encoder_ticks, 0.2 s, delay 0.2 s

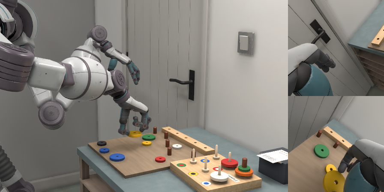R joints 94 64 -94 119 -128 45 -144, 627 -201 74, -1 0 -100, 84 54 -1, 29, tips 24 24 135, 25 92 136, 9 54 80. L joints 43 -23 17 138 -19 -115 -32, 561 217 206, 0 0 -100, -100 0 0, 119, tips 21 13 152, 30 -130 154, 6 -130 154. Torso joints 495. Base. Camera 634 -1710 571, 2 97 -22, 100 -2 0
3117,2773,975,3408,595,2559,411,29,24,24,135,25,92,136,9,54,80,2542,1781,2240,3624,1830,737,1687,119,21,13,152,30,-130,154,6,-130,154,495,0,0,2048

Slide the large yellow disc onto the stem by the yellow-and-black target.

3130,2792,1013,3328,617,2593,460,14,25,42,130,27,75,130,9,56,79,2542,1781,2239,3623,1830,737,1687,119,21,13,152,30,-130,154,6,-130,154,495,0,0,2048
